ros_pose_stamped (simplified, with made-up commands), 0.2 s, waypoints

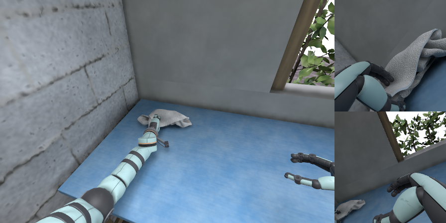R 464 -158 1042, 35 87 -34, 93 -38 0, 51, tips 12 7 105, 18 71 105, 3 71 105. L 735 324 832, 68 18 -71, -69 -18 -70, 43, tips 13 -12 104, 18 -67 105, 4 -68 105. Base. Head 20 29. Camera 147 31 1384, 75 30 -58, 34 -94 -4
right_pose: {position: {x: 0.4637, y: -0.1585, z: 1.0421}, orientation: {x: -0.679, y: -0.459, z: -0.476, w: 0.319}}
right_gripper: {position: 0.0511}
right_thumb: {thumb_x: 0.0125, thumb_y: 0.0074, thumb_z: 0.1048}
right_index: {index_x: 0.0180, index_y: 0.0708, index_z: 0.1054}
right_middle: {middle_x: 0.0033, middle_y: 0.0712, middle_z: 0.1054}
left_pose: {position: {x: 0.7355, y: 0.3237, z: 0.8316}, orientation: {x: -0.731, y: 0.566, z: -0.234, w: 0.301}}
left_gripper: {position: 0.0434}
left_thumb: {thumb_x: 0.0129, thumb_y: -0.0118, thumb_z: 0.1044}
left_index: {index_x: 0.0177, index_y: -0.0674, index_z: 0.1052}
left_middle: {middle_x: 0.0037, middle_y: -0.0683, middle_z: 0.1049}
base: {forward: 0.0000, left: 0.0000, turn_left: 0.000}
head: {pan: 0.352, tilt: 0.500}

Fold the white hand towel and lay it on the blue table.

right_pose: {position: {x: 0.4637, y: -0.1583, z: 1.0422}, orientation: {x: -0.679, y: -0.459, z: -0.476, w: 0.319}}
right_gripper: {position: 0.0514}
right_thumb: {thumb_x: 0.0125, thumb_y: 0.0071, thumb_z: 0.1048}
right_index: {index_x: 0.0180, index_y: 0.0705, index_z: 0.1054}
right_middle: {middle_x: 0.0033, middle_y: 0.0714, middle_z: 0.1054}
left_pose: {position: {x: 0.7356, y: 0.3239, z: 0.8325}, orientation: {x: -0.731, y: 0.566, z: -0.234, w: 0.301}}
left_gripper: {position: 0.0000}
left_thumb: {thumb_x: 0.0160, thumb_y: -0.0471, thumb_z: 0.0938}
left_index: {index_x: 0.0167, index_y: -0.0439, index_z: 0.1001}
left_middle: {middle_x: 0.0037, middle_y: -0.0556, middle_z: 0.1024}
base: {forward: 0.0003, left: 0.0001, turn_left: 0.000}
